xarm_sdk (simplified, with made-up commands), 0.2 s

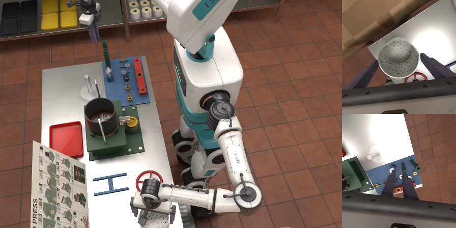R 460 -420 254, 0 0 -100, -48 -88 0, 19. L 342 448 111, 0 0 -100, 92 -40 -1, 128. Base. Camera 387 879 1409, -13 -56 -82, -98 22 1
right.set_servo_cartesian([460.2, -419.8, 254.1, -179.9, 0.0, -28.4])
right.set_gripper_position(129)
left.set_servo_cartesian([341.7, 448.5, 111.4, -179.7, -0.1, 66.4])
left.set_gripper_position(850)
base.move(0.0, 0.0, 0.0)

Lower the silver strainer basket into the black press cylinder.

right.set_servo_cartesian([459.8, -419.6, 254.2, -179.9, 0.0, -28.4])
left.set_servo_cartesian([342.0, 448.4, 107.6, -179.8, -0.2, 66.4])
